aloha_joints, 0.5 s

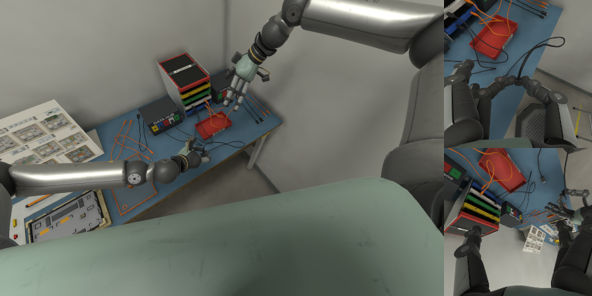R joints 100 46 -100 95 -56 21 -23, 605 -130 324, 12 52 -84, -98 19 -2, 126, tips 0 -75 145, 23 102 129, 0 74 147, -23 102 129. L joints 62 45 -111 126 2 -48 163, 447 7 142, 55 -50 -67, -67 -74 0, 5, tips 0 13 142, 23 -78 145, 0 -10 144, -23 -78 145. Torso joints 887. Base. Camera 120 -13 755, 47 -9 -88, -19 -98 0
[1.085, 0.782, -1.941, 2.199, 0.041, -0.845, 2.852, 0.04, 0.000, 0.013, 0.142, 0.023, -0.078, 0.145, 0.000, -0.010, 0.144, -0.023, -0.078, 0.145, 1.745, 0.801, -1.748, 1.654, -0.983, 0.362, -0.409, 1.00, 0.000, -0.075, 0.145, 0.023, 0.102, 0.129, 0.000, 0.074, 0.147, -0.023, 0.102, 0.129, 0.887, 0.000, 0.000, 0.000]

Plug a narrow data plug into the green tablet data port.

[1.245, 0.814, -1.952, 2.254, -0.132, -0.789, 2.611, 0.00, 0.000, -0.020, 0.121, 0.023, -0.078, 0.145, 0.000, 0.037, 0.103, -0.023, -0.078, 0.145, 1.700, 0.874, -1.685, 1.743, -1.016, 0.386, -0.124, 0.82, 0.000, -0.061, 0.145, 0.023, 0.102, 0.129, 0.000, 0.058, 0.146, -0.023, 0.102, 0.129, 0.888, 0.000, 0.000, 0.000]
